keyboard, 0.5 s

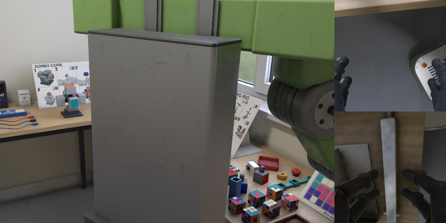R 786 647 812, -10 98 18, 44 21 -87, 36, tips 18 -25 147, 18 27 147, -18 27 147, -18 -27 147. L -7 636 1079, 23 96 19, 41 8 -91, 126, tips 18 74 147, 18 -74 147, -18 -74 147, -18 74 147. Base. Camera 680, 1 31 95, 100 -3 0

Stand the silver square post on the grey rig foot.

R> a2 f12 w3 x20 thumb 0 9 0 index 0 -7 0 middle 0 -7 0 ring 0 7 0
